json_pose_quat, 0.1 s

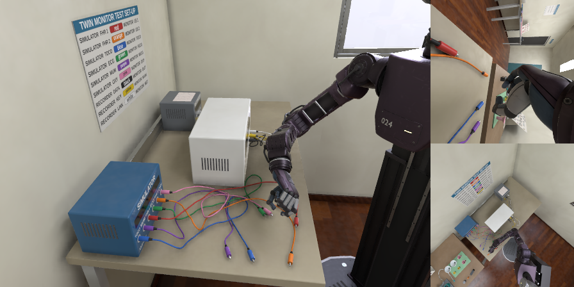R 451 -50 91, 67 21 -71, -25 97 6, 11, tips 14 23 91, 14 56 92, 6 36 63, -8 33 55, -18 33 50. Base. Camera 829 451 666, -33 -80 -49, -92 40 -4
{"arm": {"position": [0.451, -0.050, 0.091], "rotation": [0.373, -0.104, 0.919, 0.072], "gripper": 0.011, "thumb": [0.014, 0.023, 0.091], "index": [0.014, 0.056, 0.092], "middle": [0.006, 0.036, 0.063], "ring": [-0.008, 0.033, 0.055], "little": [-0.018, 0.033, 0.050]}, "base": [0.000, 0.000, 0.000]}

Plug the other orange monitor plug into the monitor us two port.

{"arm": {"position": [0.450, -0.051, 0.092], "rotation": [0.373, -0.104, 0.919, 0.073]}, "base": [0.000, 0.003, 0.037]}
